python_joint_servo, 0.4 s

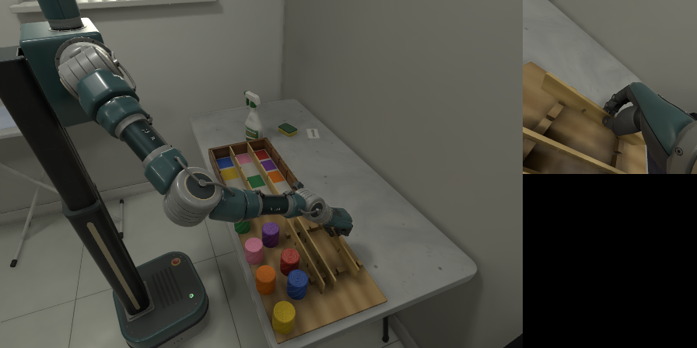R joints 22 57 -40 63 52 -24 20, 559 -501 91, 10 -3 -99, 97 -22 10, 1, tips 15 38 124, 23 54 125, 7 54 126, -9 40 59, -21 39 54. Torso joints 832. Base. Camera 47 -879 815, 41 66 -63, 85 -53 0
arm.servo_j([0.383, 0.998, -0.695, 1.104, 0.910, -0.411, 0.342])
arm.gripper.move(0.001)
arm.move_thumb(0.015, 0.038, 0.124)
arm.move_index(0.023, 0.054, 0.125)
arm.move_middle(0.007, 0.054, 0.126)
arm.move_ring(-0.009, 0.040, 0.059)
arm.move_little(-0.021, 0.039, 0.054)
torso.move(0.832)
base.move(0.000, 0.000, 0.000)

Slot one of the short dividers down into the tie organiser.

arm.servo_j([0.390, 1.106, -0.689, 1.257, 0.902, -0.499, 0.435])
arm.gripper.move(0.000)
arm.move_thumb(0.017, 0.050, 0.120)
arm.move_index(0.022, 0.047, 0.123)
arm.move_middle(0.006, 0.048, 0.123)
arm.move_ring(-0.010, 0.041, 0.057)
arm.move_little(-0.021, 0.041, 0.051)
torso.move(0.833)
